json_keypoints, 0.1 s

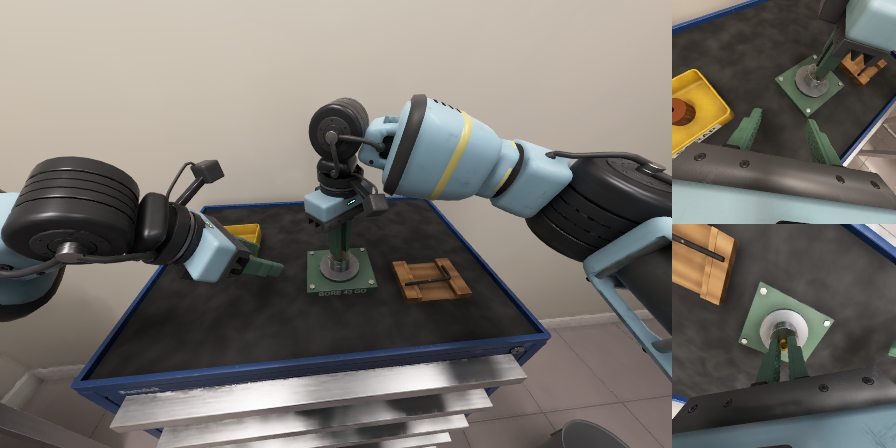R 522 -50 70, 0 0 -100, -63 78 0, 12. L 484 82 92, 43 -52 -74, -77 -64 0, 60. Base. Head -6 35. Camera 208 -9 349, 81 -9 -58, -11 -99 0
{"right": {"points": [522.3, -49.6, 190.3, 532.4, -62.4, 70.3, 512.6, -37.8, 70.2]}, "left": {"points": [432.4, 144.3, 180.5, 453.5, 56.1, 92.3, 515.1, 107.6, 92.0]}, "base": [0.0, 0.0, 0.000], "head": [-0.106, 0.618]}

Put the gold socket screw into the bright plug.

{"right": {"points": [522.4, -49.6, 188.3, 527.2, -58.9, 68.3, 517.8, -41.2, 68.2]}, "left": {"points": [432.6, 144.4, 180.2, 453.6, 56.2, 91.9, 515.2, 107.7, 91.7]}, "base": [0.1, 0.0, 0.000]}
